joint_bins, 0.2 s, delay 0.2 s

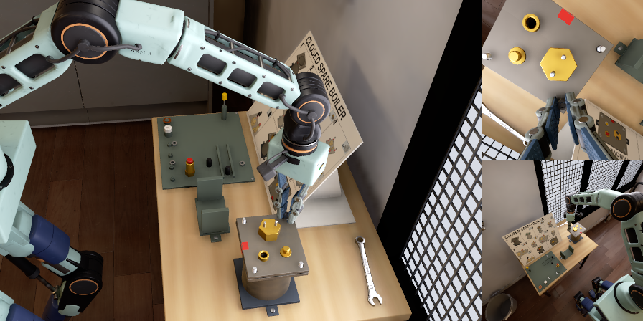R joints 12 48 12 72 -11 62 127, 637 -60 937, 0 -1 -100, -81 59 0, 12. Torso joints 361. Base. Camera 458 -718 1735, 8 71 -70, 100 -7 5

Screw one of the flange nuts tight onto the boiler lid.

129 128 129 129 127 128 125 42 128 128 128 128
